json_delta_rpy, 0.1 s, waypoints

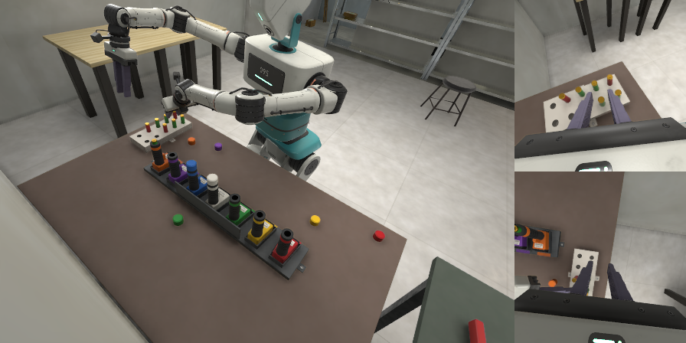R 566 -345 226, 20 6 -98, 24 -97 -1, 35. L 406 -286 107, -2 -67 -74, -100 3 0, 36. Base. Camera 779 674 747, -50 -51 -70, -77 63 9

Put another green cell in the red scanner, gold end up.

{"right": {"position": {"x": 0.4, "y": -12.7, "z": -1.9}, "rotation": {"roll": -0.3, "pitch": -0.8, "yaw": 0.0}}, "left": {"position": {"x": 0.3, "y": 0.7, "z": 0.4}, "rotation": {"roll": 0.8, "pitch": 0.0, "yaw": 0.3}}, "base": {"forward": 0.1, "left": 0.0, "turn_left": 0.0}}
